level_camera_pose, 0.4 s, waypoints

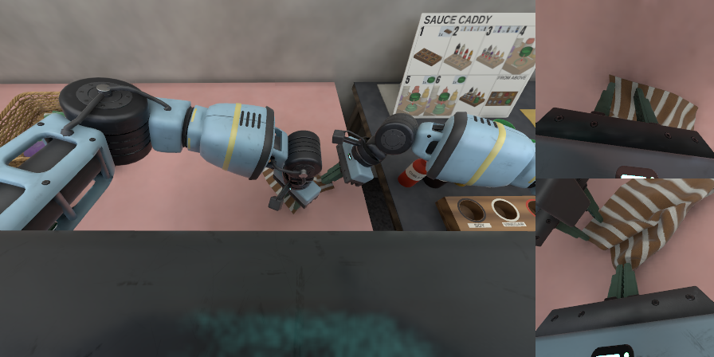R 165 513 294, -48 88 -1, -3 0 100, 2. L 66 534 240, 0 100 0, -65 0 76, 34. Base. Head 0 60. Camera 1354, 0 87 50, 100 0 0
R541628324452588499497500600002 L517634310500600500435500576034 B500500500 E500500

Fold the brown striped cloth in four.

R541628324452588499497500600003 L517635310
